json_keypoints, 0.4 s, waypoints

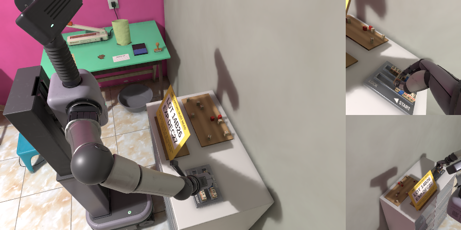R 433 -333 76, -1 37 -93, 100 2 0, 4, tips 13 28 104, 14 52 105, 6 38 53, -8 36 47. Base. Camera 264 -672 899, 14 63 -76, 97 -23 -2
{"arm": {"points": [434.7, -377.3, 187.1, 421.4, -333.0, 75.8, 445.1, -332.5, 75.7], "thumb": [13.2, 28.4, 104.2], "index": [13.6, 52.1, 105.0], "middle": [5.7, 37.6, 52.9], "ring": [-8.2, 36.3, 46.8]}, "base": [0.0, 0.0, 0.000]}

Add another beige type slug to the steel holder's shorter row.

{"arm": {"points": [428.1, -377.9, 172.0, 421.5, -333.2, 60.3, 441.5, -333.5, 60.8], "thumb": [14.5, 36.9, 101.9], "index": [14.2, 43.8, 102.5], "middle": [5.7, 37.6, 52.8], "ring": [-8.2, 36.5, 46.8]}, "base": [-0.2, 0.0, 0.000]}
